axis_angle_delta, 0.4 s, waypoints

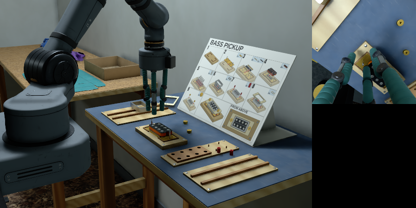R 494 261 75, 0 0 -100, 100 -4 0, 37. Base. Camera -104 -839 493, 46 83 -31, 88 -48 -1

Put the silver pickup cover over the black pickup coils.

position: 2.4 15.9 0.5; rotation: 0.87 -0.49 0.02 0.2; gripper: 8.4
base: 0.0 0.0 0.0
